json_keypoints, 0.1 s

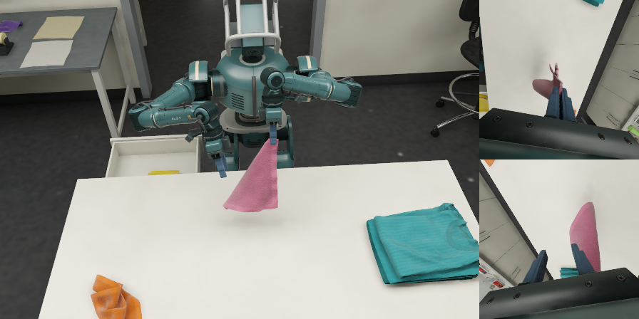R 513 -121 1140, 36 20 -91, -93 7 -35, 47. L 463 47 1221, 33 0 -94, 94 0 33, 3. Base. Camera 1593 -52 2281, -70 -1 -71, 3 100 -4
{"right": {"points": [470.2, -144.9, 1249.9, 544.1, -123.0, 1152.1, 481.8, -118.0, 1128.9]}, "left": {"points": [423.4, 47.6, 1333.9, 473.9, 47.4, 1224.5, 452.6, 47.3, 1217.0]}, "base": [0.0, 0.0, 0.000]}

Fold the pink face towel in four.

{"right": {"points": [470.8, -147.6, 1252.5, 544.2, -125.0, 1154.5, 481.8, -120.2, 1131.6]}, "left": {"points": [423.3, 47.6, 1334.0, 472.8, 47.4, 1224.2, 453.6, 47.4, 1217.5]}, "base": [-0.2, 0.0, 0.000]}
